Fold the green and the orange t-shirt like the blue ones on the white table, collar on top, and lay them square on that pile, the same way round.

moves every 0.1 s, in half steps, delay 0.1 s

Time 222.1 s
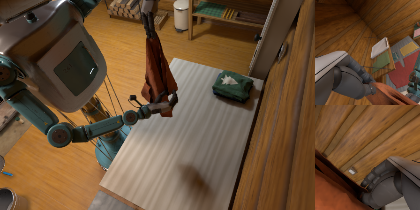C557 R496694392544509589590500456008t516534624i521559625m504556625e386682339 L483620401496595469510531594000t513461625i521451625m504453626e461603499

Rt500504500i500495500m500495500
Rt499504500i500495500m500495500
Rt499504500i500495500m500495500
Rt500505500i500494499
Rt500507499i500494498
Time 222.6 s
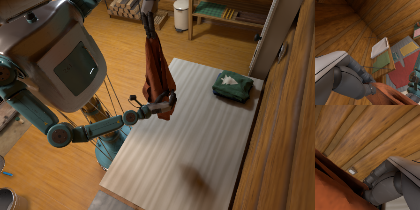C557 R496694392544509589590500456000t515538625i521553626m504550626e386682339 L483620401496595469510531594000t513461625i521451625m504453626e461603499

Rt501510497i500493498m500496498
Rt502523491i498484494m501491495
Rt505535482i497477488m501487492
Rt505538480i496475487m501486492
Rt505536480
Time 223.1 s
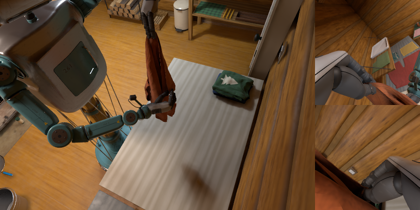C557 R496694392544509589590500456000t514541625i522549625m505548626e386682339 L483620400496595469510531594000t513461625i521451625m504453626e461603499

Rt506535481
hold
Rt506536481
hold
hold
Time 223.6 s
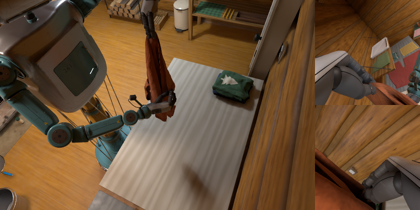C557 R496694392544509589590500456000t513542624i521547625m504549626e386682339 L483620401496595469510531594000t513461625i521451625m504453626e461603499

hold
hold
hold
hold
hold
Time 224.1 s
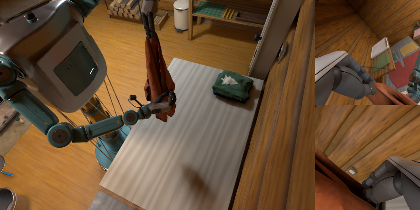C557 R496694392544509589590500456000t513542624i521547625m504549626e386682339 L483620401496595469510531594000t513461625i521451625m504453626e461603499

hold
hold
hold
B500499501
B499494508
B497484520
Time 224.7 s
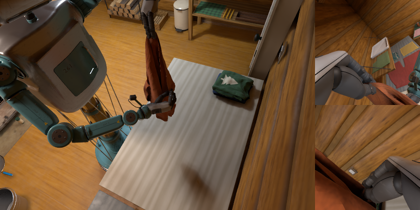C557 R496694393544509589590500456000t513542624i521547625m504549626e386682339 L484620401496595469510531594000t513461625i521451625m504453626e461603499

B496473534
B495462546
R495498495 B494454556
B494448564
B494443569
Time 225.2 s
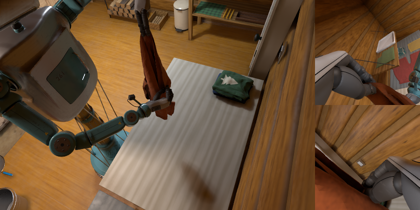C557 R492694398531509595595499469000t513542624i521547625m504549626e390682329 L478620404500595469497531595000t514461625i521451625m504453626e442603499

B494441572
B494441573
B494442572
B494446567
B495452559
